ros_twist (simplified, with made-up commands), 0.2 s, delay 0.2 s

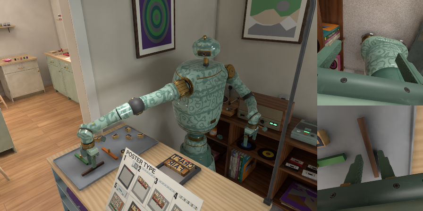R -51 -810 903, 0 0 -100, 99 11 0, 30. L 331 207 762, 0 0 -100, 0 -100 0, 110. Base. Camera 962 -1146 1711, -70 57 -42, 65 76 -4

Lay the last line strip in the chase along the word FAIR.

right_twist: {linear: {x: -0.001, y: 0.000, z: -0.010}, angular: {x: 0.00, y: 0.00, z: 0.00}}
right_gripper: {position: 0.030}
left_twist: {linear: {x: 0.000, y: 0.000, z: 0.000}, angular: {x: 0.00, y: 0.00, z: 0.00}}
left_gripper: {position: 0.110}
cmd_vel: {linear: {x: 0.000, y: 0.000}, angular: {z: 0.00}}
